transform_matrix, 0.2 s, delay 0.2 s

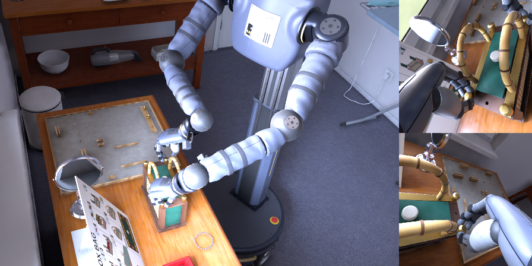R 504 -39 147, 0 0 -100, 47 -88 0, 10, tips 15 35 124, 24 59 126, 6 60 125, -10 43 56, -22 42 51. L 650 97 147, -1 0 -100, -33 94 0, 10, tips 15 -35 124, 24 -60 125, 7 -59 125, -10 -43 56, -22 -42 51. Base. Camera 1247 684 1202, -58 -46 -67, -68 73 9
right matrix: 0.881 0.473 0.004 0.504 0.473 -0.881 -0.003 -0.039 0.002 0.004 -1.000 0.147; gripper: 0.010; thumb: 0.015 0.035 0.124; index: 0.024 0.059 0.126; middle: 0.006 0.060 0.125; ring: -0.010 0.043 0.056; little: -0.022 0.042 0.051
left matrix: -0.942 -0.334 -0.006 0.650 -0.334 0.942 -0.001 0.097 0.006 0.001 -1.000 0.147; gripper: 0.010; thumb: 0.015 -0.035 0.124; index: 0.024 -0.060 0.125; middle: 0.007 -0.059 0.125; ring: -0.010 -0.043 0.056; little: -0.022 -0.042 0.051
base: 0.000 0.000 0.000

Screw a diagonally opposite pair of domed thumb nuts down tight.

right matrix: 0.836 0.548 0.003 0.504 0.548 -0.836 -0.002 -0.039 0.001 0.004 -1.000 0.147; gripper: 0.012; thumb: 0.015 0.033 0.124; index: 0.024 0.061 0.126; middle: 0.006 0.061 0.125; little: -0.021 0.041 0.052
left matrix: -0.925 -0.379 -0.006 0.650 -0.379 0.925 -0.002 0.098 0.006 0.001 -1.000 0.149; gripper: 0.012; thumb: 0.015 -0.034 0.124; index: 0.024 -0.061 0.125; middle: 0.007 -0.061 0.126; ring: -0.010 -0.042 0.056; little: -0.021 -0.042 0.051
